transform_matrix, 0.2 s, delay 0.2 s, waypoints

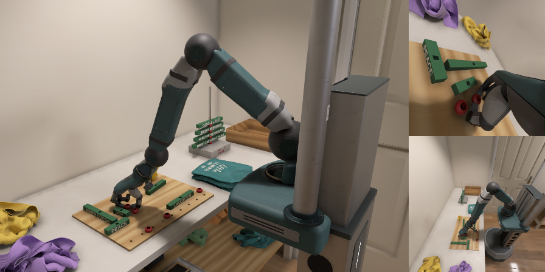R 536 195 754, 5 -10 -99, 87 49 0, 9, tips 18 29 106, 18 63 107, 7 44 70. Base. Camera -283 837 1371, 57 -75 -33, -80 -61 0
matrix: -0.491 0.870 0.054 0.536 0.864 0.493 -0.096 0.195 -0.110 -0.001 -0.994 0.754; gripper: 0.009; thumb: 0.018 0.029 0.106; index: 0.018 0.063 0.107; middle: 0.007 0.044 0.070
base: 0.000 0.000 0.000

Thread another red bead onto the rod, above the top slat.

matrix: -0.480 0.875 0.060 0.536 0.870 0.484 -0.099 0.195 -0.116 0.004 -0.993 0.762; gripper: 0.005; thumb: 0.017 0.031 0.105; index: 0.018 0.060 0.106; middle: 0.007 0.044 0.066
base: 0.000 0.000 -0.001
